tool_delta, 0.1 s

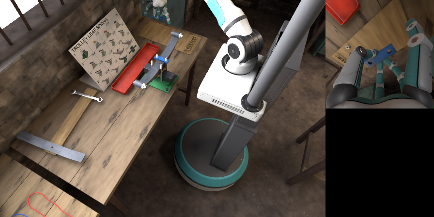R -29 919 1310, 1 100 -1, 47 0 88, 21, tips 0 -20 147, 89 -29 145, 9 15 145, -10 15 146, -90 -29 145. Base. Camera 1923, 0 85 53, 100 0 0

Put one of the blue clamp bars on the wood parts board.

R502503553499501500485t500516491i501500500m497489495r503487493l499500499 B500500500
